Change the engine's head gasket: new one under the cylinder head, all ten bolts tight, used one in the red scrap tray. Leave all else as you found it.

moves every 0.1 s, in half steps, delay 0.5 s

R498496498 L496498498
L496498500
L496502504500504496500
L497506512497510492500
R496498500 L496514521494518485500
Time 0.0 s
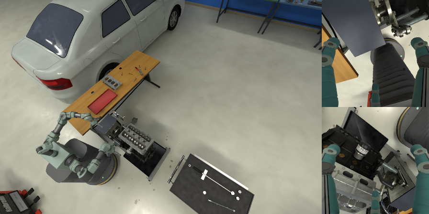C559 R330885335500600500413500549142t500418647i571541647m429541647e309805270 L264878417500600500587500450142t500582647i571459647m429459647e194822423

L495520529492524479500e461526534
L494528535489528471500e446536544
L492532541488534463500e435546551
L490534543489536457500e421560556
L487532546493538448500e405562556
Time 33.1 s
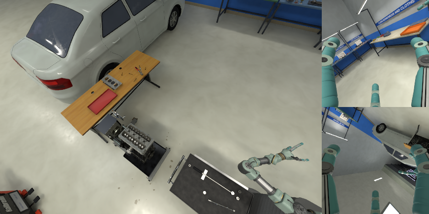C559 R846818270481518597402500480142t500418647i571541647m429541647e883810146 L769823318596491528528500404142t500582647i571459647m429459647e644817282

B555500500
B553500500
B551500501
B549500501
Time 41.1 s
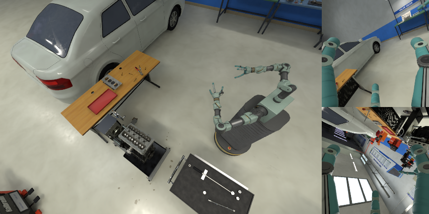C559 R694818554403517516484500401142t500418647i571541647m429541647e822810547 L623823500508491599600500492142t500582647i571459647m429459647e610817372

B562509517
B563509517
B563509517
B564509518
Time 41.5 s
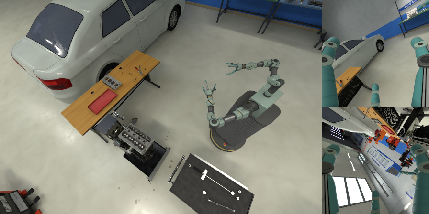C559 R676818566402517512487500401142t500418647i571541647m429541647e806810562 L606823509504491600600500496142t500582647i571459647m429459647e600817380

B565509518
B565509518
B565510518
B565510518
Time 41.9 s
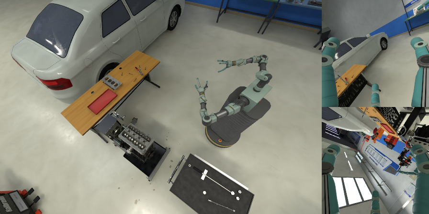C559 R651818581402517508492500400142t500418647i571541647m429541647e782810583 L584823520499491600600500501142t500582647i571459647m429459647e585817391

B566510518
B565509518
B565509518
B564509518
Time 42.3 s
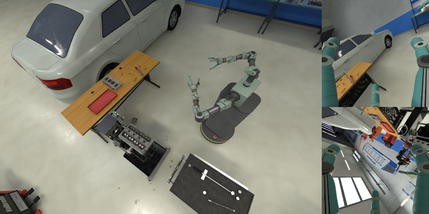C559 R626818595402517503497500400142t500418647i571541647m429541647e757810603 L562823531494491599600500506142t500582647i571459647m429459647e569817401

B564510517
B563509517
B563509517
B561509517
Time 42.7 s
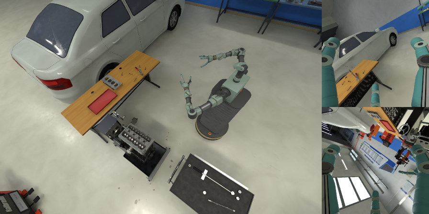C559 R599818607402518498502500400142t500418647i571541647m429541647e729810622 L538823540489491599599500511142t500582647i571459647m429459647e552817411

B560509516
B559508516
B558508516
B556508516
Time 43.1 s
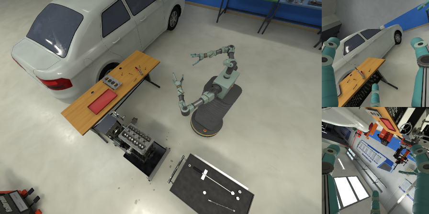C559 R573818618402517493507500400142t500418647i571541647m429541647e702810639 L515823549485491598599500515142t500582647i571459647m429459647e535817420

B554508515
B552508514
B551507514
B549507514
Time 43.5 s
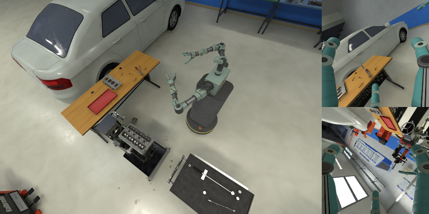C559 R547818627402517489511500401142t500418647i571541647m429541647e675810655 L493823555480491598598500520142t500582647i571459647m429459647e518817428

B547506513
B544506512
B542506511
B540506511
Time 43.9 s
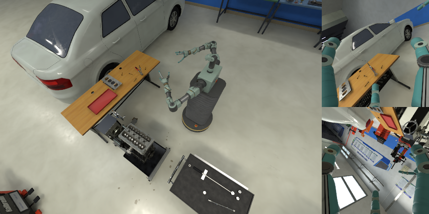C559 R521818635403518484516500401142t500418647i571541647m429541647e645810670 L470823561476491597597500524142t500582647i571459647m429459647e499817435

B538505510
B535505510
B532505509
B529504508
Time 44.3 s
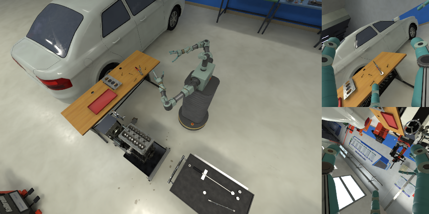C559 R502818641403518481519500402142t500418647i571541647m429541647e624810679 L453823565472492596596500528142t500582647i571459647m429459647e487817440

B527503507
B524503507
B522503506
B519503505
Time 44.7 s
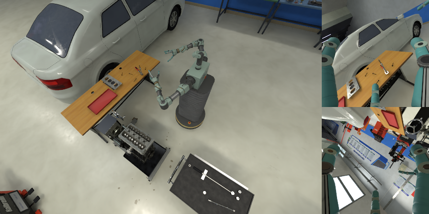C559 R487818644404518479522500402142t500418647i571541647m429541647e611810685 L441823567470491595595500530142t500582647i571459647m429459647e479817443

B516502504
B512502504
B509501503
B507501502
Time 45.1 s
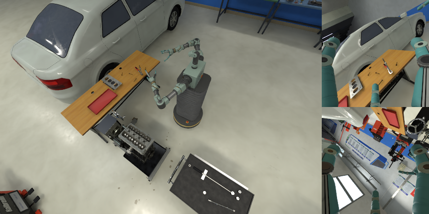C559 R475818647404517477524500403142t500418647i571541647m429541647e595810691 L430823568468491594595500532142t500582647i571459647m429459647e470817445

hold
B503500500
B506500500
B514500500
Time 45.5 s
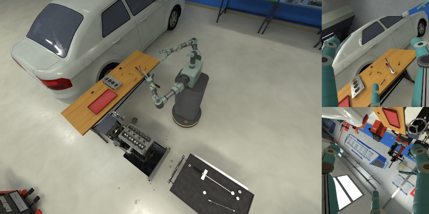C559 R469818648405518476525500403142t500418647i571541647m429541647e590810693 L425823569467491594594500533142t500582647i571459647m429459647e466817446

B522500500
B530499500
B537499500
B543499500
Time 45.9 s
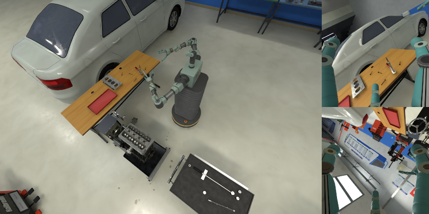C559 R468818648405517475525500403142t500418647i571541647m429541647e587810694 L424823569467491594594500533142t500582647i571459647m429459647e464817447

B548499500
B552499500
B555499500
B558499500
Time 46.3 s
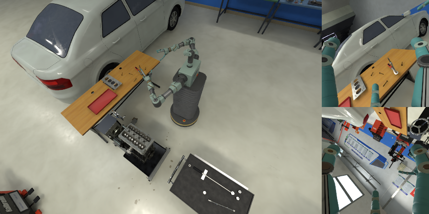C559 R460818653405517475525500403142t500418647i571541647m429541647e580810698 L416823574467491594594500533142t500582647i571459647m429459647e458817452

B559499500
B560499499
B559499499
B557499500
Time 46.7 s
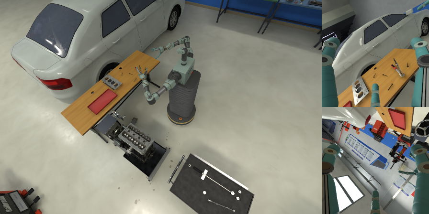C559 R443818663405517475525500403142t500418647i571541647m429541647e565810708 L400823584467491594594500533142t500582647i571459647m429459647e442817461

B553499500
B549499500
B545499500
B539499500
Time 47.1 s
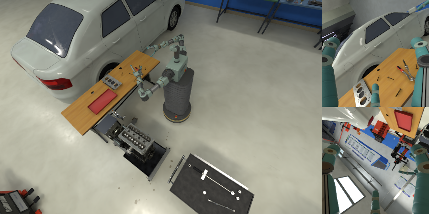C559 R423818676405518476525500403142t500418647i571541647m429541647e545810720 L379823597467492594594500533142t500582647i571459647m429459647e423817473

B532499500
B524499500
B517500500
B509500500
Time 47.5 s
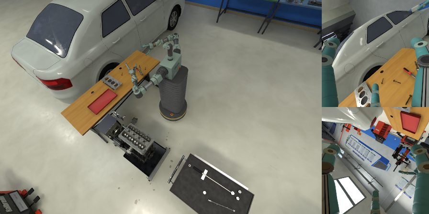C559 R404818688405517475525500403142t500418647i571541647m429541647e524810733 L360823609467491594594500533142t500582647i571459647m429459647e401817486

hold
hold
hold
hold
